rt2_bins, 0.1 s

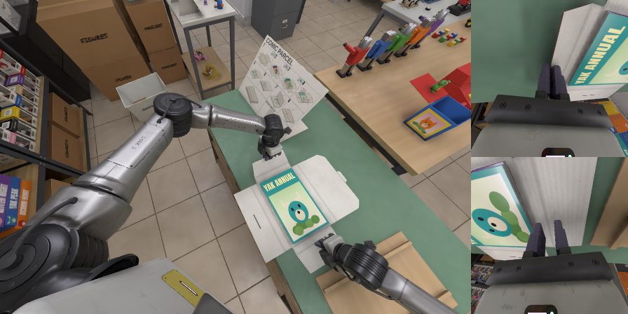R 333 -261 883, 9 14 -99, -54 -82 -17, 19. L 547 65 899, -10 -16 -98, -54 -82 19, 5. Base. Camera 212 32 1527, 37 22 -90, 52 -86 0

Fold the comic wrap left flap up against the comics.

0 126 126 125 119 132 128 94 130 131 128 128 128 128 255 128 128 128
